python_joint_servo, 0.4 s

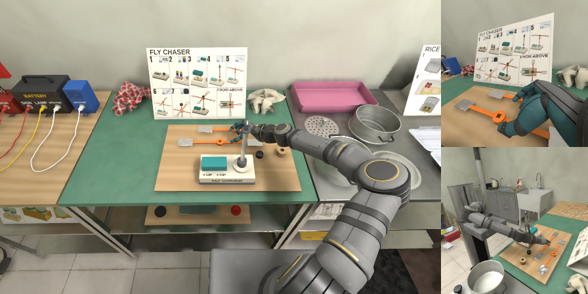R joints 50 76 64 90 0 16 -17, 597 120 70, -6 80 -60, 100 8 -1, 31, tips 13 9 104, 13 69 105, 5 37 62. Torso joints 550. Base. Head 1 50. Camera 17 159 698, 64 1 -77, 1 -100 0
arm.servo_j([0.869, 1.329, 1.110, 1.576, -0.004, 0.275, -0.289])
arm.gripper.move(0.031)
arm.move_thumb(0.013, 0.009, 0.104)
arm.move_index(0.013, 0.069, 0.105)
arm.move_middle(0.005, 0.037, 0.062)
torso.move(0.550)
base.move(0.000, 0.000, 0.000)
head.move(0.010, 0.880)

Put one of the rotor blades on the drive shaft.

arm.servo_j([0.813, 1.372, 1.097, 1.517, -0.010, 0.258, -0.298])
head.move(0.009, 0.880)
